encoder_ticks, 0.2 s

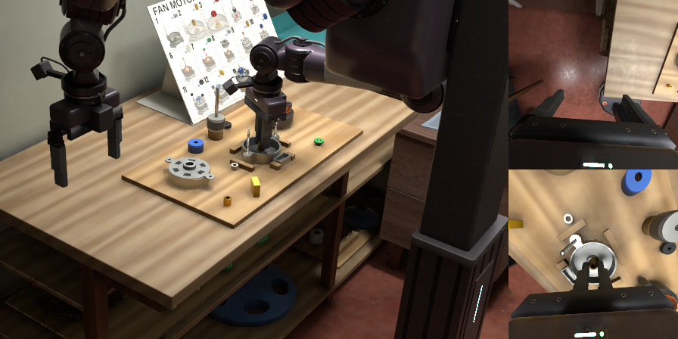R joints -3 0 -1 91 -10 -88 -52, 436 -204 48, 0 0 -100, 89 -46 0, 15. L joints -38 128 8 115 -46 12 136, 401 369 251, 0 0 -100, 0 -100 0, 110. Torso joints 851. Base. Camera -479 1218 953, 47 -72 -50, -82 -57 6
2016,2052,2033,3081,1939,1050,1458,15,1613,3499,2137,3358,1527,2185,3593,110,851,0,0,2048

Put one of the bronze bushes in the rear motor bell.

2018,2054,2031,3067,1940,1062,1458,12,1613,3499,2137,3358,1527,2185,3593,110,851,0,0,2048
